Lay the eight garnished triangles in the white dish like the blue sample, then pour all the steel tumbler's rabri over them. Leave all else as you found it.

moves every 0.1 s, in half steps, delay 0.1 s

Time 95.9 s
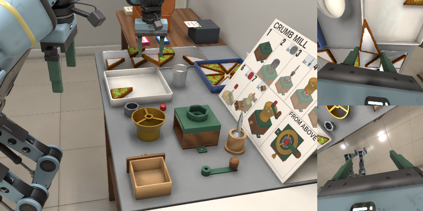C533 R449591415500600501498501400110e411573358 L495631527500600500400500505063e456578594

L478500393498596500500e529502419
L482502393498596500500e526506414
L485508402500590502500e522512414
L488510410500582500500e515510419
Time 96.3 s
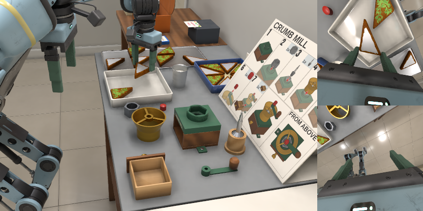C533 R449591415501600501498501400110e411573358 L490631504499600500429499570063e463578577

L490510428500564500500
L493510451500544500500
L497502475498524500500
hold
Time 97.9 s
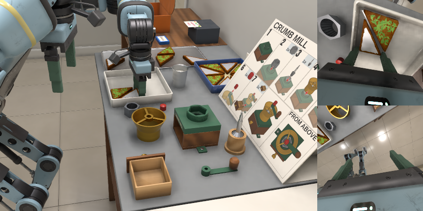C533 R449591415501600501498501400110e411574358 L487646487499600499474501596063e466588562

L500500500500500500513
hold
hold
hold
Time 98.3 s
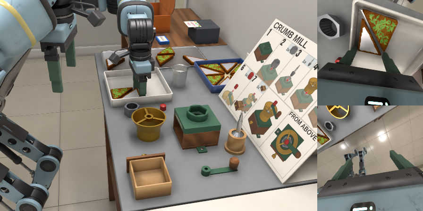C533 R449591415501600501498501400110e411574358 L487646487499600499474500596075e466588562

L500492498e498486500
L500476498e498482498
L500460498e498480498
L498454500e498478498
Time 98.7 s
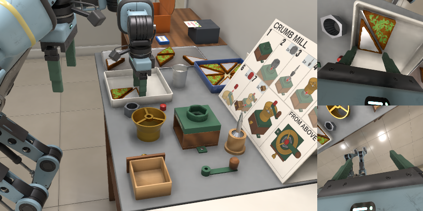C533 R449591415501600501498501400110e411573358 L487643487499600499474500596076e466586562

L503460508500494500509e497478508
L509482527500484500500e498488522
L517496550500470500500
L522498571500458500500
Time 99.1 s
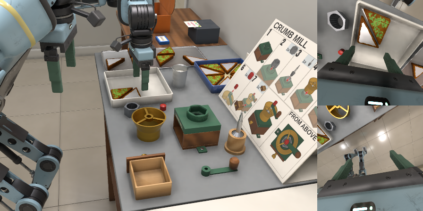C533 R449591414501600501498501400110e411573358 L488637491499600499466500594085e465582564

L528498590500448500500
L531498600500442500500e483496577
L533500604500440500500e480494576
L531498602500438500500e476496574
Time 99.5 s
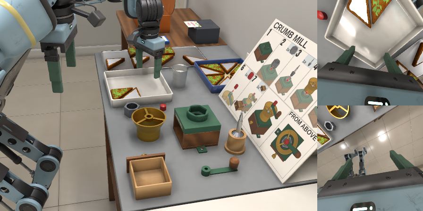C533 R449591415501600501498501400110e411573358 L495637511500600499432500573085e463582579

L533496604500438500500e474496568
L533498604502438500500
L533498604502438502500
L533498604500438502500
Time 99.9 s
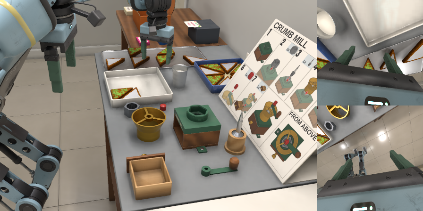C533 R449591415501600501498501400110e411573358 L502636533500600500406500534085e457581594

L531498600500442500500
L530498596502446500500e476498538
L525498579502454500500e481492526
L520498559500464500500
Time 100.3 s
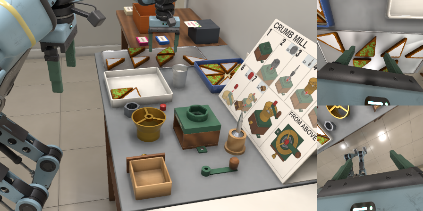C533 R449591415501600501498501400110e411573358 L509636555499600500400499492085e451582605

L510500535500478500500
L504500515
hold
hold
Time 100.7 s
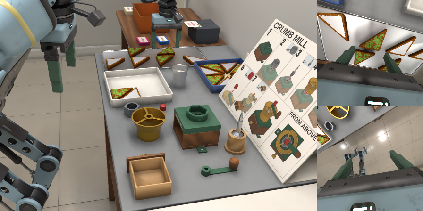C533 R449591415501600501498501400110e411573358 L511636561499600500402499479085e449582608

hold
L500518498
L502538496
L502548498
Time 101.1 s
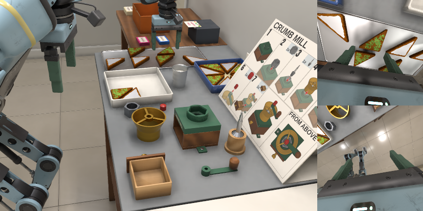C533 R449591415501600501498501400110e411573358 L511638561499600500402499479085e449583608

L500544500500500500495
L500532500
L500520500500500500495
hold
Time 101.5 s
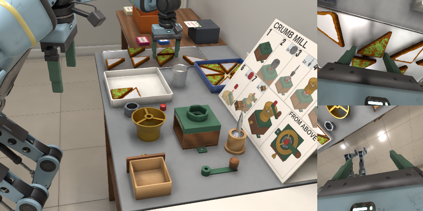C533 R449591415501600501498501400110e411573358 L511646560499600500402499479076e450587608

L500504500500500500495
hold
L500504500500500500495
hold
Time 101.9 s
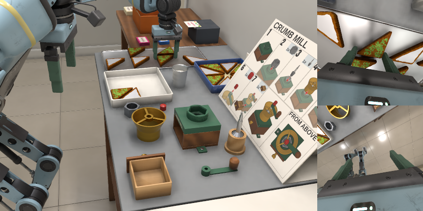C533 R449591415501600501498501400110e411573358 L511647560499600500402499479072e450587608

L500502500500500500495
hold
L500502500500500500495
hold
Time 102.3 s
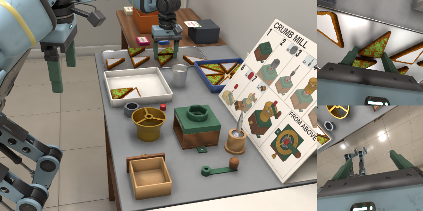C533 R449591415501600501498501400110e411573358 L511647560499600500402499479068e450587608

L500502500500500500495
hold
L500502500500498500495
L500500500500498500505
